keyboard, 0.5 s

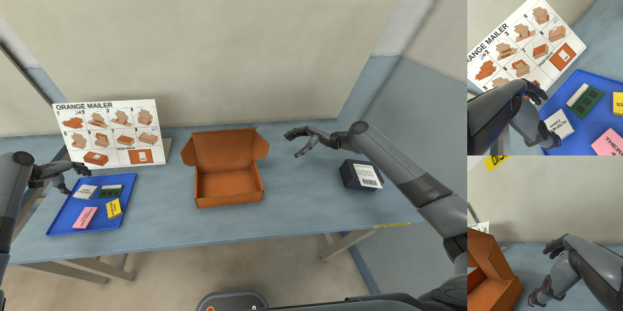R 240 478 502, -79 61 -8, -19 -12 97, 83, tips 17 -3 124, 28 96 125, 6 97 125, -17 96 121. L -607 561 376, 1 100 0, -15 0 -99, 74, tips 17 -1 123, 28 -92 124, 6 -92 125, -17 -92 121. Base. Camera 1495, 0 73 68, 100 0 0

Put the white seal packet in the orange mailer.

R> x1 L> a1 f12 w1
